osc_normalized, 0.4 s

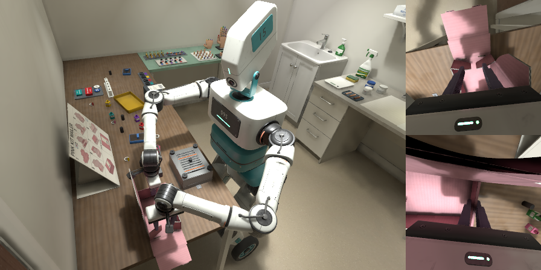R 481 -37 38, -2 -16 -99, -12 -98 16, 14. L 509 162 72, -1 -20 -98, 99 -14 1, 54. Base. Camera 675 641 953, -43 -64 -64, -86 52 5

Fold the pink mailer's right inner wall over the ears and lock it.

[0.007, 0.021, 0.002, -0.004, 0.007, 0.000, 0.82, -0.065, -0.065, 0.099, -0.081, -0.221, -0.287, 0.21, 0.001, 0.001, 0.001]
